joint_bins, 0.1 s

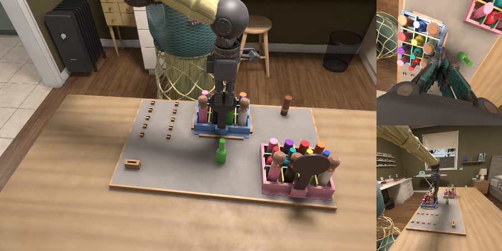R joints 129 20 54 98 -54 -68 -15, 730 3 177, 0 0 -100, 96 -26 0, 5. Torso joints 541. Camera 1295 -151 679, -69 6 -72, 13 99 -5

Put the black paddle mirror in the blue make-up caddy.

128 128 128 128 128 127 129 0 128
